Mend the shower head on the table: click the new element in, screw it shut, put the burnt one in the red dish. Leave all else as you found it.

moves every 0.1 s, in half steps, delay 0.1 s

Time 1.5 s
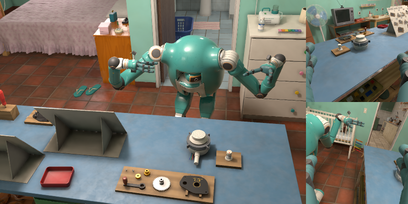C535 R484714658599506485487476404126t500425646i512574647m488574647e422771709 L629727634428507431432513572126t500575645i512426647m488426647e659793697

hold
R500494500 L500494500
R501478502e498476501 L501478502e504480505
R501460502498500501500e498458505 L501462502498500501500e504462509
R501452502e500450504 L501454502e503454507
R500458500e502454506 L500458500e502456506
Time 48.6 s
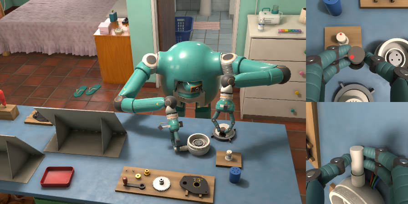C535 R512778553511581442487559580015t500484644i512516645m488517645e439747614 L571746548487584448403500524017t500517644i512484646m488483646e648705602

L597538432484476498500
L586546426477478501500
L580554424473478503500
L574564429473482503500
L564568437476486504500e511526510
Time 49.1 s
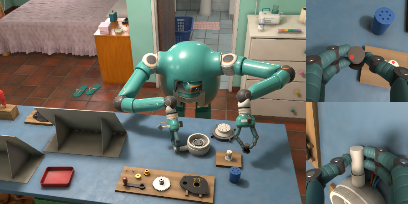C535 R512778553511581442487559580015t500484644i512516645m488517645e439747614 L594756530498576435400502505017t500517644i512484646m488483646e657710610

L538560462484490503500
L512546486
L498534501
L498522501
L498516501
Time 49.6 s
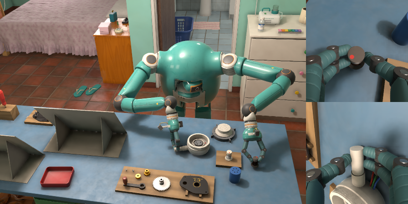C535 R512778553511581442487559580015t500484644i512516645m488517645e439746615 L603771521502568426400500497017t500517644i512484646m488483646e658716611

L498512501
hold
hold
L500506500
hold
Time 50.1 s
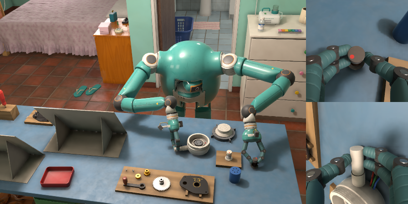C535 R512778553511581442487559580015t500484644i512516645m488517645e439746615 L603772521502567426400500497017t500517644i512484646m488483646e658717611

Lt500481492i500515494m500516494
Lt500493498i500505499m500506499
L500508500t500501500i500499500m500499500
Lt500502500i500498500m500498500
L500506500t500503500i500497500m500497500
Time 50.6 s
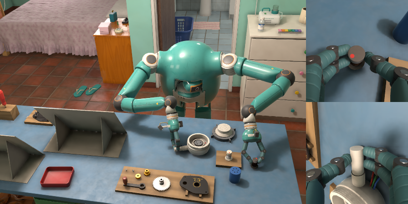C535 R512778553511581442487559580015t500484644i512516645m488517645e439746615 L603772521502567426400500497020t500519645i512482646m488481646e658717611

L500502500t500503500i500496500m500496500
L498494501t500513500i500487500m500488500
L498480501t500518501i500482500m500483500
L500466500
L502450499
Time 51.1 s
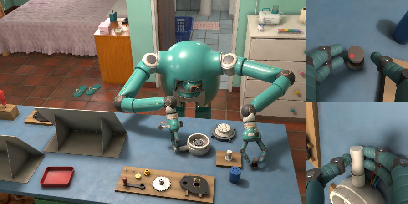C535 R512778553511581442487559580015t500484644i512516645m488517645e439746615 L603770521502568426400500497049t500534645i512467647m488468647e658717611

L498438501502500499500
L481426506516502497500
L459422511533506495500t500501500
L441444515548510495500
L430476519559512494500
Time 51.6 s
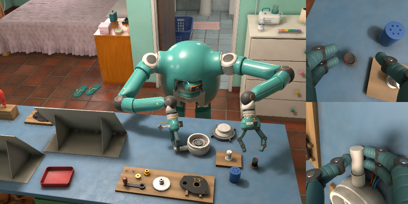C535 R512778553511581442487559580015t500484644i512516645m488517645e439746615 L599754523502576435400502499059t500539646i512462646m488462646e655710609

L425494524561514495500e411486430
L425502524561514495500
L426508521560514498500
L431516521558514499500
L457510512535508500500
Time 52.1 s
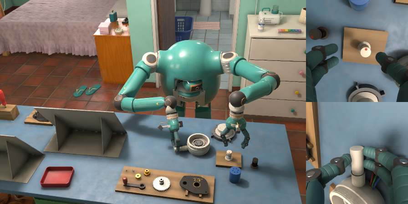C535 R512778553511581442487559580015t500484644i512516645m488517645e439746615 L579753530500599484401502514060t500539646i512462646m488462646e631708591

L486504504513502499500
L503500501
hold
L500504500498496501500t500496500i500504500m500504500
L503526501498476501500t500495500i500505500m500505500
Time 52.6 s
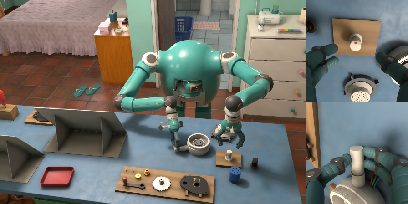C535 R512778553511581442487559580015t500484644i512516645m488517645e439746615 L574754532500600501402500517060t500539646i512462646m488462646e622708587

L506548504498456501500t500495500
L506560504498446501500t500495500i500505500m500505500
L503556501498446501500t500495500i500505500m500505500
L500538500500466500500t500496500i500505500
L498520501t500493498i500505499m500505499
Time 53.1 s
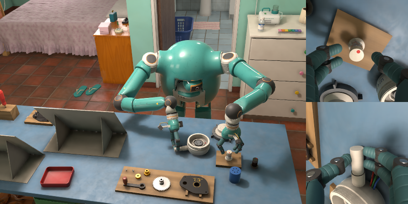C535 R512778553511581442487559580015t500484644i512516645m488517645e439746615 L574767533499600499403499478045t500531646i512469646m488470646e625714588

Lt500499500i500502500m500502500
hold
hold
Lt500492500i500507500m500507500
L502498499501500497500t500488500i500512500m500511500
Lt500488500i500512500m500512500
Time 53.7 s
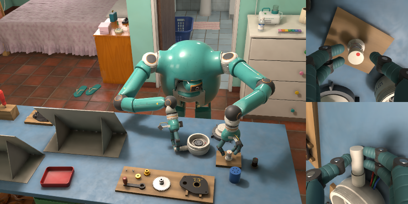C535 R512778553511581442487559580015t500484644i512516645m488517645e439746615 L574768533499600499403499476040t500529646i512472646m488472646e625715588

L500500500t500495500i500504500m500504500
Lt500492497i500505498m500506498
Lt500483492i500512495m500512495
Lt500474487i500520492m500520492
L500494500t500475487i500520492m500520492
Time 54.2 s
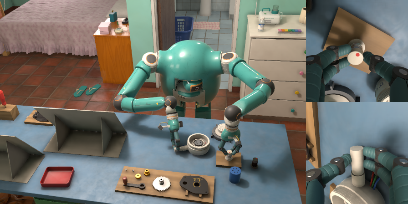C535 R512778553511581442487559580015t500484644i512516645m488517645e439746615 L574768533501600500403501476016t500516645i512483646m488483646e624715588

L500488500i500521491m500521491
L500478500
L500470500
L500458500
L494450502500494500500
